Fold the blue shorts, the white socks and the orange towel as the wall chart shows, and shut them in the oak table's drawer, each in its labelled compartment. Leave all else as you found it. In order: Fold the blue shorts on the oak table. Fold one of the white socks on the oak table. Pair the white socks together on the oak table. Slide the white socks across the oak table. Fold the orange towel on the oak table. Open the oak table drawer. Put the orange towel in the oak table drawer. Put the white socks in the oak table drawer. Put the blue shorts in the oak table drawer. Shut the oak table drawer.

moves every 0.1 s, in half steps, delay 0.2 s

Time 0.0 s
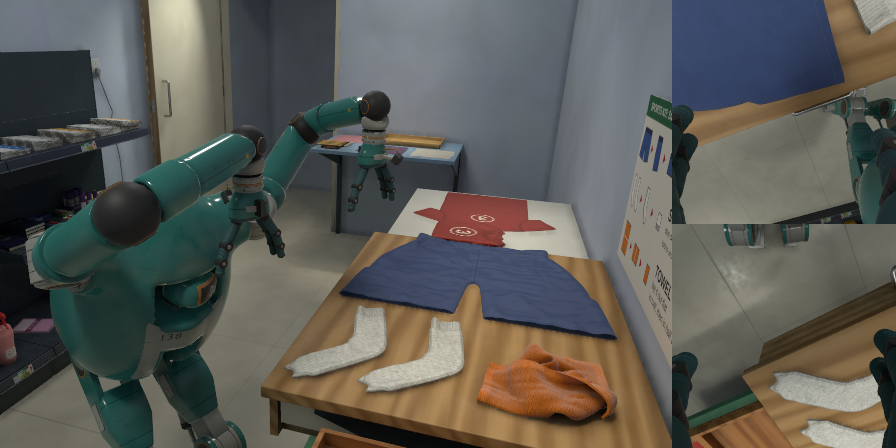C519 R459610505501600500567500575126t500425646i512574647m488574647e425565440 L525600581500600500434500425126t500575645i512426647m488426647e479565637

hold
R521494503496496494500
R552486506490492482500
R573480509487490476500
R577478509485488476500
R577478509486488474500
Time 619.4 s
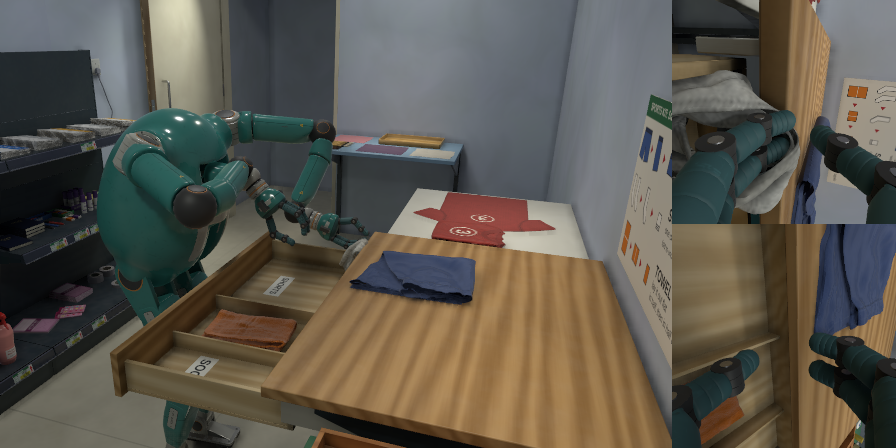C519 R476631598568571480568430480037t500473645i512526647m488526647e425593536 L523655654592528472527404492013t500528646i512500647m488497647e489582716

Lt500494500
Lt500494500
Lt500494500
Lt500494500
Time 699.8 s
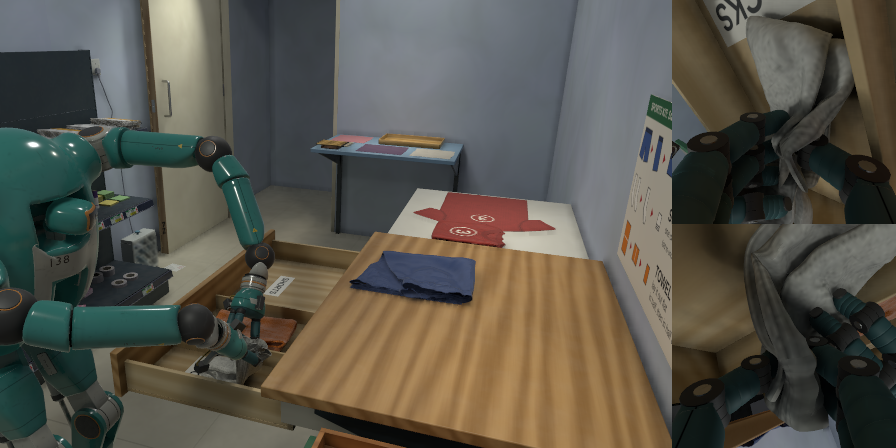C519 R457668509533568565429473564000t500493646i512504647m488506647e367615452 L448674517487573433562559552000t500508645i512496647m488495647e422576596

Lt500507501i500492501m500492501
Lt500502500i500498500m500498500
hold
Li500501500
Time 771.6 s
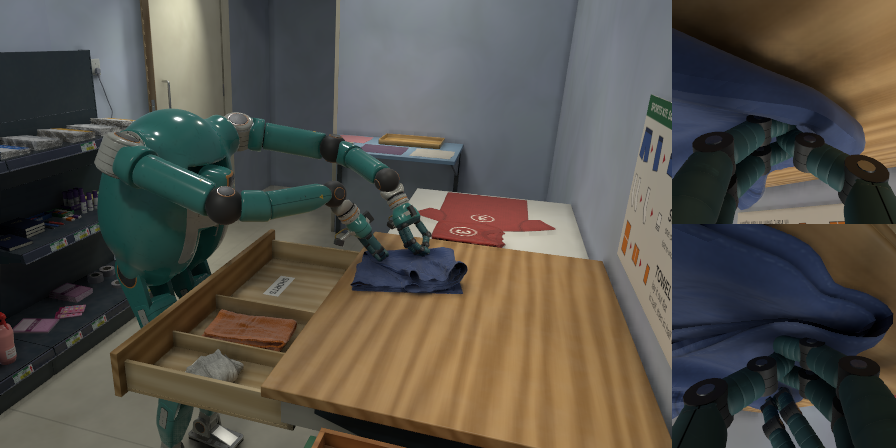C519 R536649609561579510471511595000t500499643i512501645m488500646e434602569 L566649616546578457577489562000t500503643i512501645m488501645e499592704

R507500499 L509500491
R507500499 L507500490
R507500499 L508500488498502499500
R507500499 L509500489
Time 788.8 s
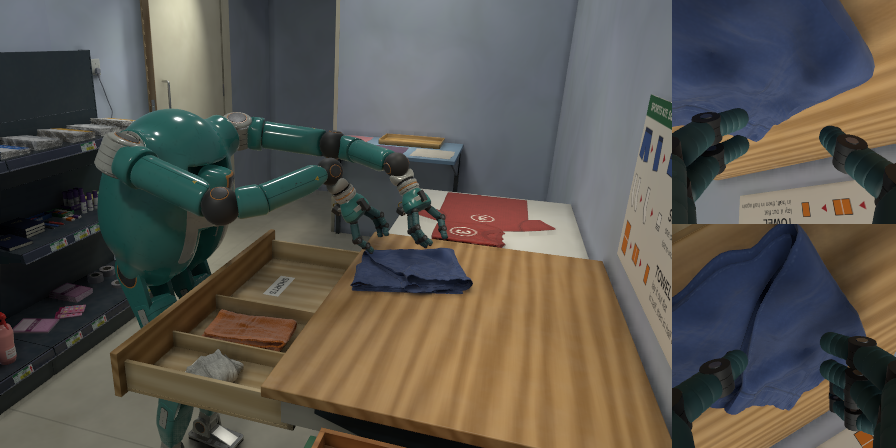C519 R530635602556583505551461577054t500464646i512534646m488535647e433601565 L571635607545577456578489562052t500535646i512466646m488466647e499587693

R495492498520530505500 L504494502
R495492498520530505500t500501500 L504494502
R493496497518528504500 L502496501
R496496498517528501500 L500496500497496501500
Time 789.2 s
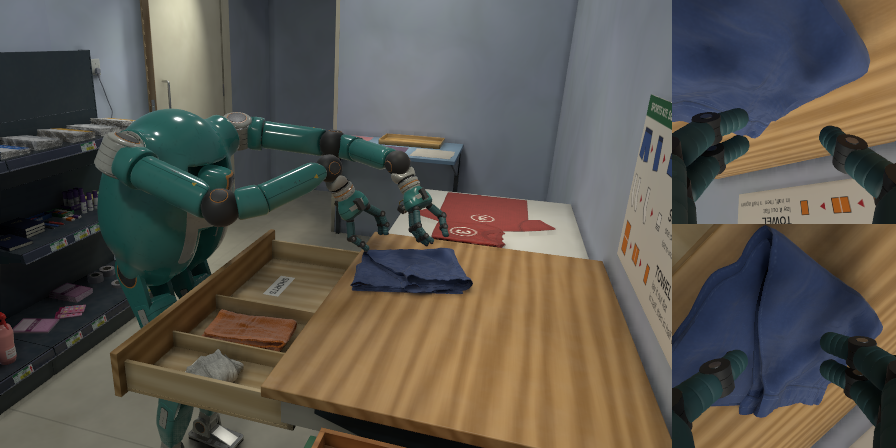C519 R528633601554584505569452555054t500464646i512534646m488535646e432602565 L572633607545578456578489562052t500535646i512466646m488466647e499586693

R500500500517530497500 L500498500495490502500
R501502503516532494500e494512499 L500500500494488504500
R499502502514532493500 L500502500493488506500
R500500500514530493500 L499502497493486506500
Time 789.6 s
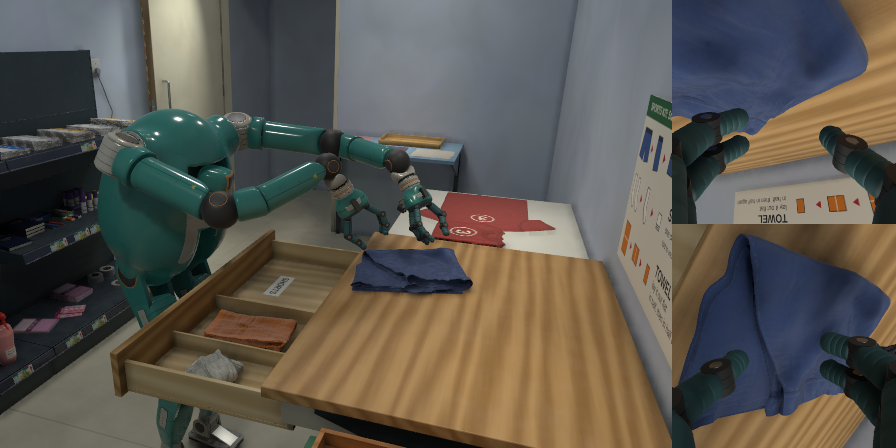C519 R528632601554584504578448535053t500465646i512534646m488535646e432604566 L572633607546577456577491564052t500535646i512466646m488466647e499586693

R502504501516530494500 L499504497494486504500
R502502501516532494500 L498502499494488504500
R502500501514532493500 L500500500493488506500e501494503
R501502503514530493500 L500500500493486506500
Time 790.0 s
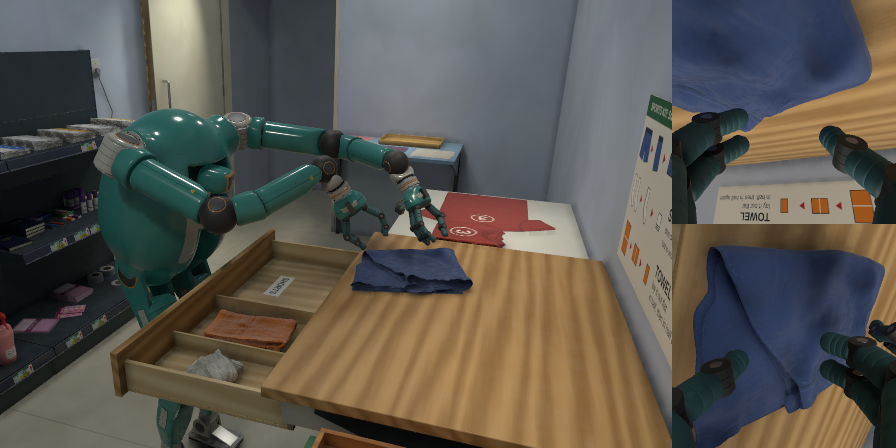C519 R528633601559581500580441507053t500465646i512534646m488535646e431608566 L572633607548577457569497572052t500535646i512466646m488466647e499586693

R499502502516530494500 L500500500494486504500
R500500500516530494500 L499500497494488504500
R502502501516530494500 L498500499493488506500
R501502503514532493500 L498502499493488506500
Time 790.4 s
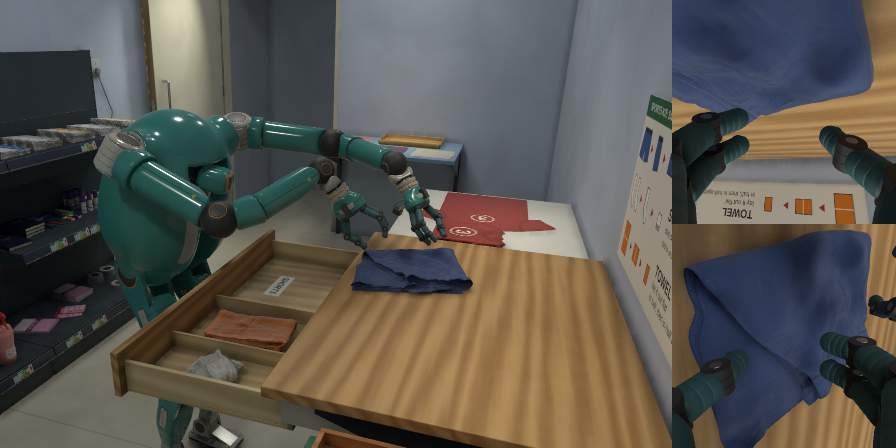C519 R528633601562578495576438481053t500465646i512534646m488535646e430611569 L572633607550576458562503578052t500535646i512466646m488466647e500586693

R502502501513532495500 L500500500494488504500
R502502501516530494500 L499500497494488504500
R502502501516530494500 L499500497494486504500
R499502502514532493500 L499502497493486506500
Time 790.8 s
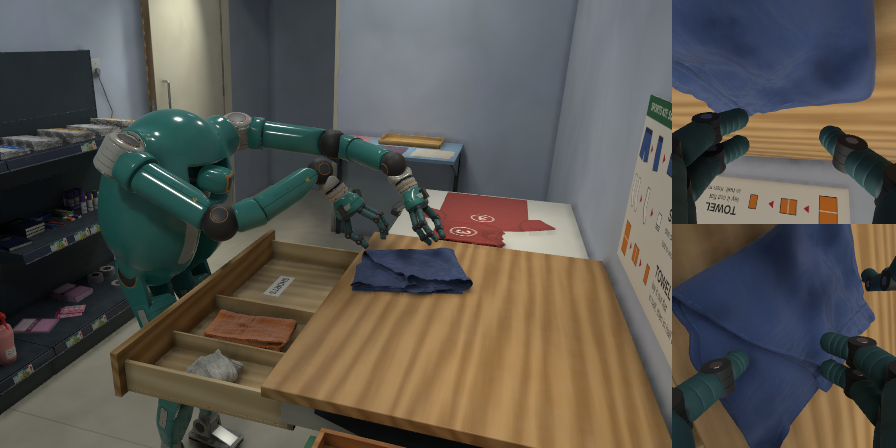C519 R528633601564576489566438457053t500465646i512534646m488535646e430614572 L572633607551576459554509583052t500535646i512466646m488466647e500586693

R501500503514532493500 L500502500493488506500
R502502501516530494500 L500502500494488504500
R502502501515530496500 L500500500494488504500
R502502501513532495500e505500518 L499502497494488504500
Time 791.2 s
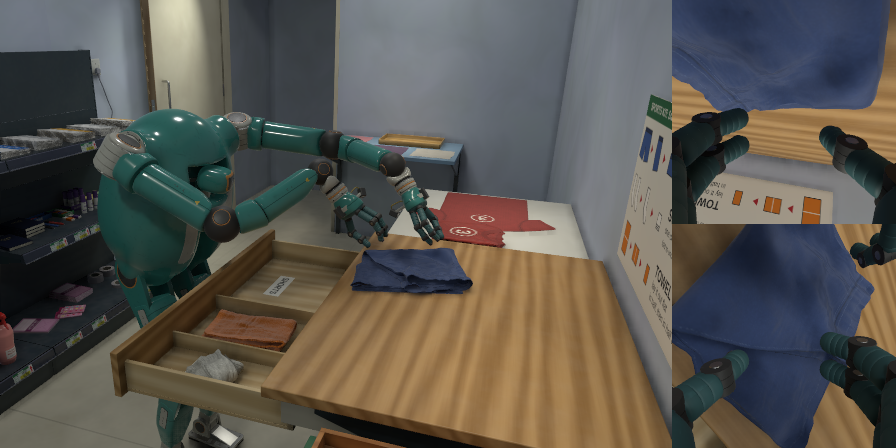C519 R529634601564574482550441437053t500465646i512534646m488535646e431617577 L572633606552576460545515588052t500535646i512466646m488466647e499587692

R501500503514530493500 L498502499493486506500
R502500501514530493500 L498502499493486506500
R502500501516532494500 L500500500494488504500
R502502501516532494500 L501500498494488504500
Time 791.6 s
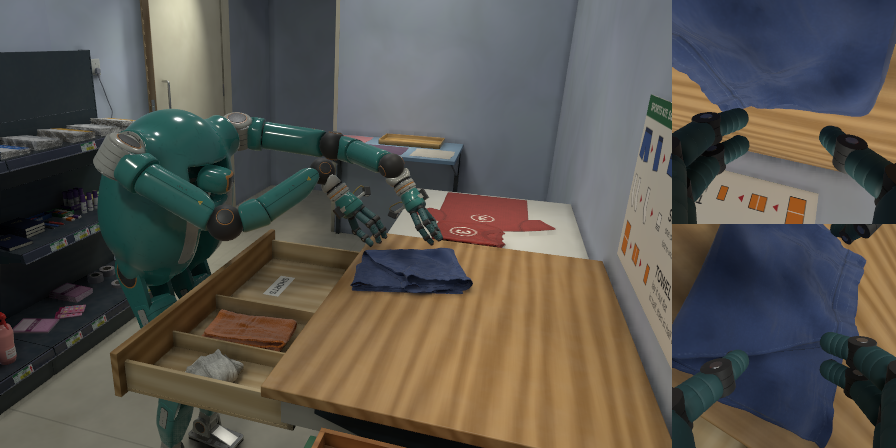C519 R529634601563574477534447423053t500465646i512534646m488535646e432617581 L571634606553575461538520590052t500535646i512466646m488466647e499587692

R502502501514528493500 L501500498494488504500
R502500501508518497500 L500500500497492503500
hold
R500500500 L500500500
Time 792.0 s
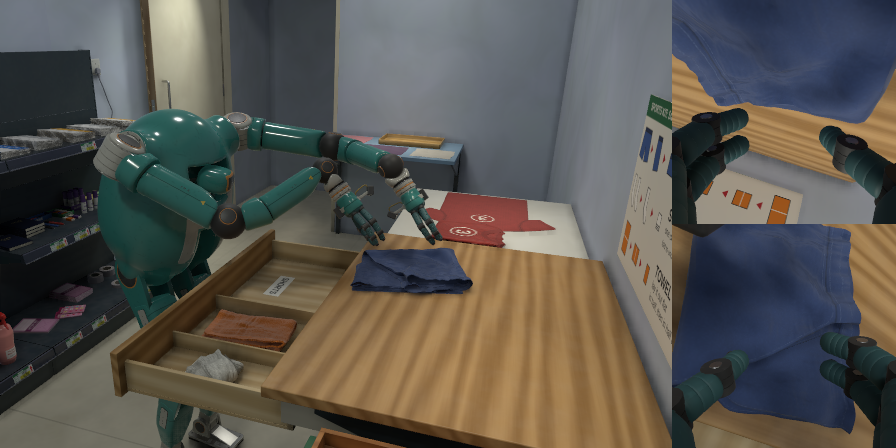C519 R529634601560574471510456411053t500465646i512534646m488535646e432618586 L572634606554575463527526593052t500535646i512466646m488466647e499588691

hold
hold
hold
R500500500506512496500 L500500500497494503500
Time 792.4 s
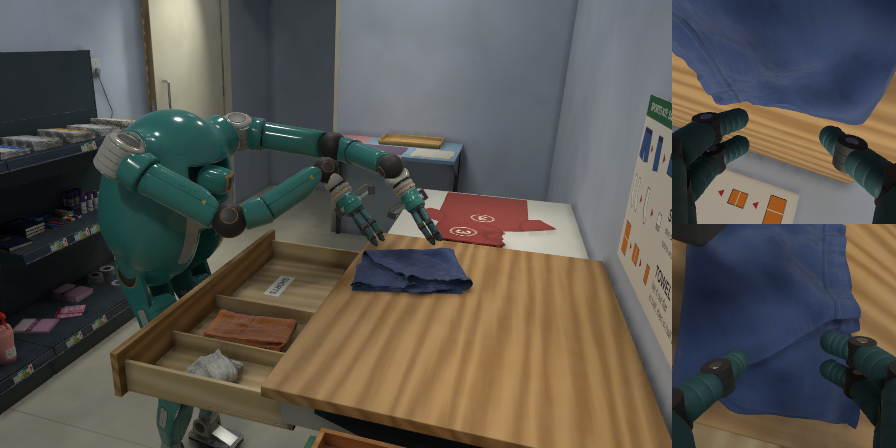C519 R529634601559575470508457410053t500465646i512534646m488535646e433617587 L571634606554576464526526593052t500535646i512466646m488466647e499588691

R502500501513526495500 L498500499494490504500
R504502502516532494500 L498502499494488504500
R504500502514530493500 L500502500494488504500
R500502500509518495500 L500502500495492502500
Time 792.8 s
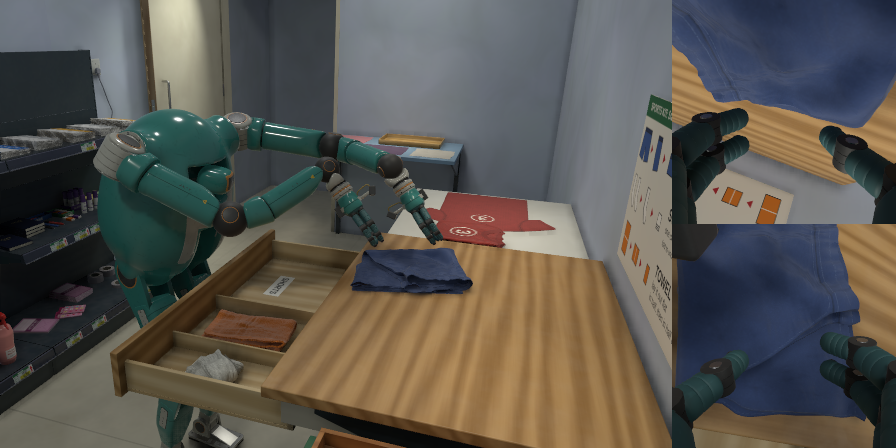C519 R529634601558575467496463407053t500465646i512534646m488535646e433617589 L571634606555576464521529593052t500535646i512466646m488466647e499588691

L500500500
hold
hold
B499502500
B498508500
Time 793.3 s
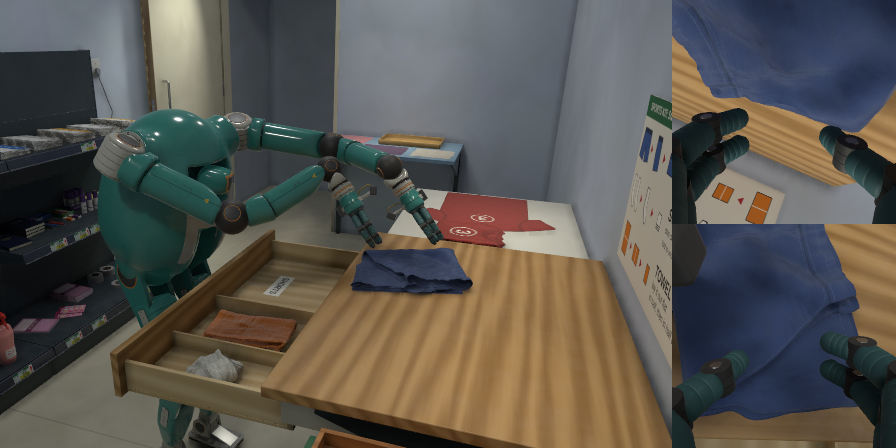C519 R529634601556575465484468406053t500465646i512534646m488535646e434617592 L571634606556575465516532593052t500535646i512466646m488466647e499589691

B496517500
B495525500
B494528500
B494528500
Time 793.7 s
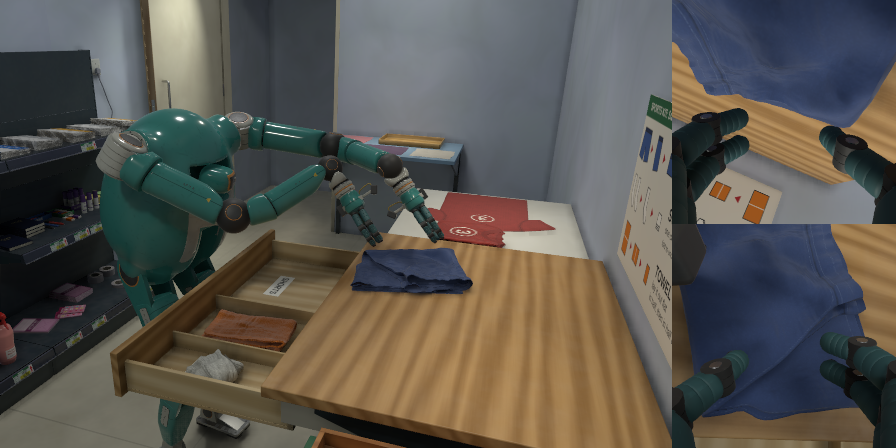C519 R531634605556575465484468406053t500465646i512534646m488535646e435617595 L572634610556575465516532593052t500535646i512466646m488466647e500588694

L499500497 B495524500
B496517500
B498508500
R499500497
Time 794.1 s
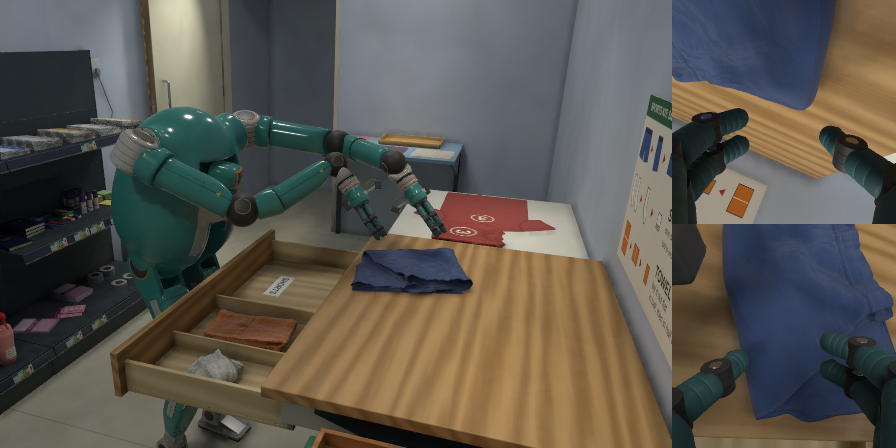C519 R534634617556575465484468407053t500465646i512534646m488535646e438617606 L576634622556575464516532593052t500535646i512466646m488466647e503588705

hold
hold
hold
hold
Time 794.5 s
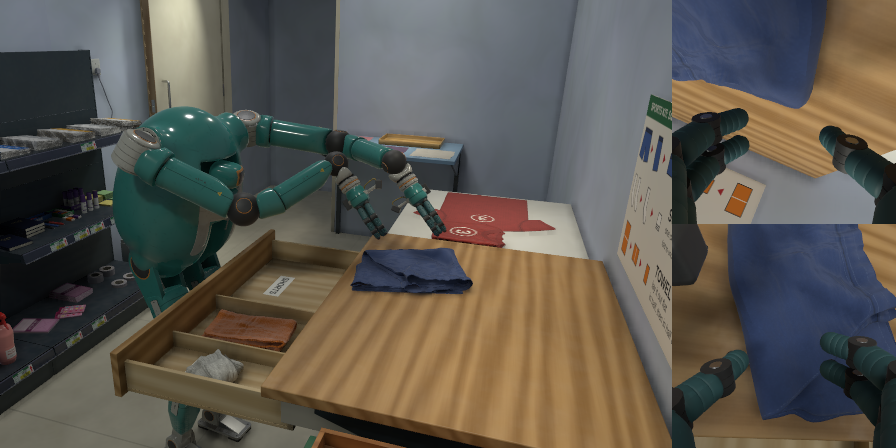C519 R534634618556575465484468406053t500465646i512534646m488535646e439617608 L576634622556575465516532593052t500535646i512466646m488466647e504588707

hold
hold
R501518498497502501500 L498518495498502499500
R501534498496506500500 L493536490496504500500
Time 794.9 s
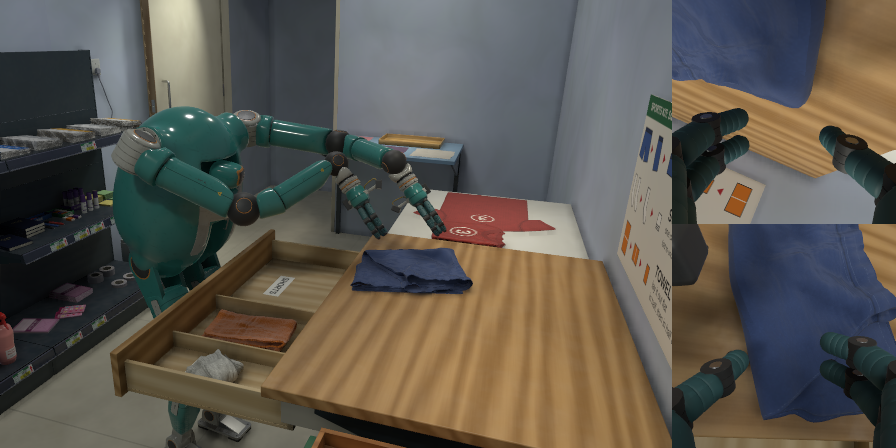C519 R534634618556575465484468407053t500465646i512534646m488535646e439617608 L576634622556575465516532593052t500535646i512466646m488466647e504588707

R500544500494508499500 L492546490496506500500
R502540501494506499500 L494540489
R503530499 L496530494498504499500
R501518498 L499520497
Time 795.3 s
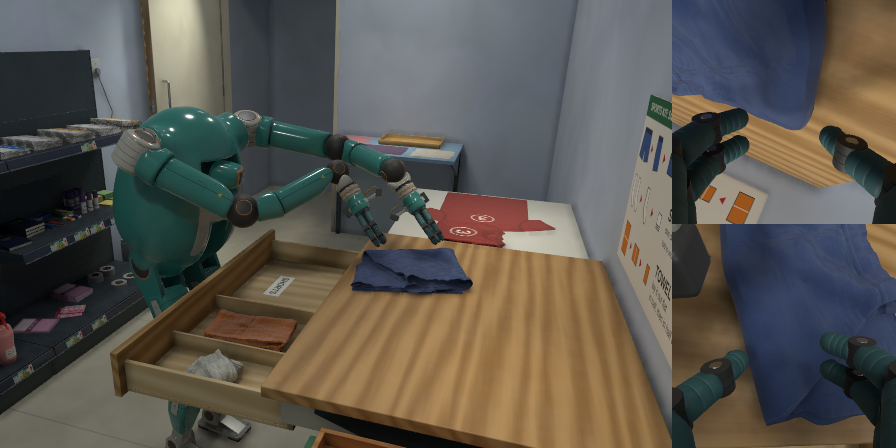C519 R534641618555574460481465408053t500465646i512534646m488535646e438618610 L575641621555574461519535592052t500535646i512466646m488466647e504592707

R500514500 L500514500
R499516502 L498516499
R500516500 L500516500
R500514500 L500514500
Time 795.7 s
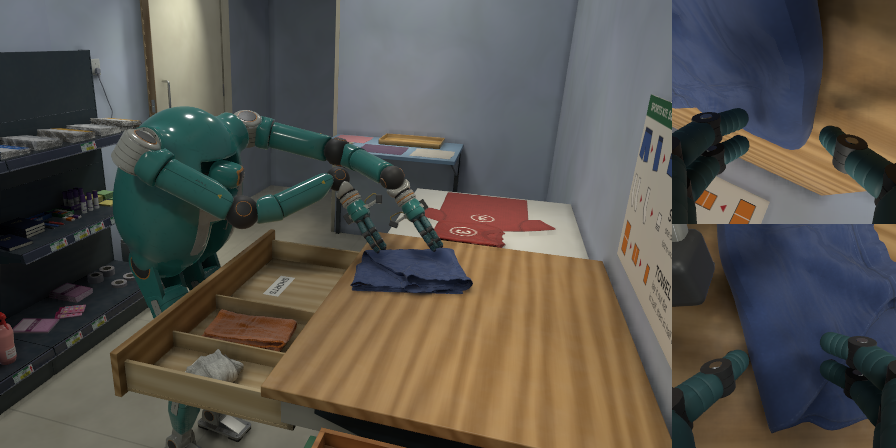C519 R535646618554573459480464409053t500465646i512534646m488535646e437620611 L575645620554574460520535592052t500535646i512466646m488466647e503595707

R500514500 L500514500
R500514500 L500514500
L500510500
Rt500499500
